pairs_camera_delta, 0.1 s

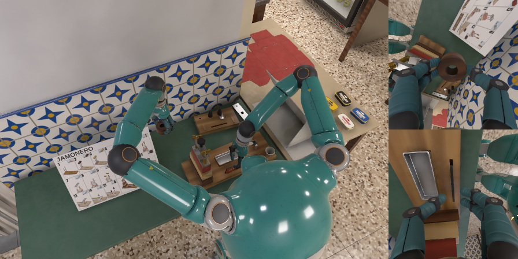R 193 151 1377, -11 65 75, 42 71 -56, 26, tips 0 -22 145, 12 21 147, -12 21 146. L -133 -16 1204, 1 57 82, -79 -50 36, 45, tips 0 30 145, 12 -31 146, -12 -32 146. Base. Camera 1336, -1 -57 -82

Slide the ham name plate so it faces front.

R: position x=+0 y=+7 z=+11 rotation rx=+0.2 ry=-0.2 rz=+0.3 grip=-1 thumb thumb_x=+0 thumb_y=+0 thumb_z=+0 index index_x=+0 index_y=+0 index_z=+0 middle middle_x=+0 middle_y=+0 middle_z=+0 | L: position x=-25 y=+31 z=-44 rotation rx=+0.0 ry=-2.3 rz=-3.3 grip=-15 thumb thumb_x=+0 thumb_y=-25 thumb_z=-9 index index_x=+0 index_y=+21 index_z=-6 middle middle_x=+0 middle_y=+22 middle_z=-6
